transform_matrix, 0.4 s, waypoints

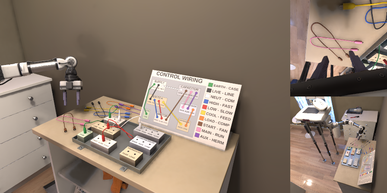R 724 37 97, -32 -25 -91, 59 -80 1, 57. Base. Camera 90 -835 560, 78 49 -39, 53 -85 1
matrix: 0.737 0.594 -0.322 0.724 0.541 -0.804 -0.247 0.037 -0.406 0.008 -0.914 0.097; gripper: 0.057
base: 0.000 0.000 0.000

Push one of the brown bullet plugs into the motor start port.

matrix: 0.406 0.805 -0.432 0.657 0.554 -0.593 -0.585 -0.040 -0.727 -0.002 -0.687 0.084; gripper: 0.036
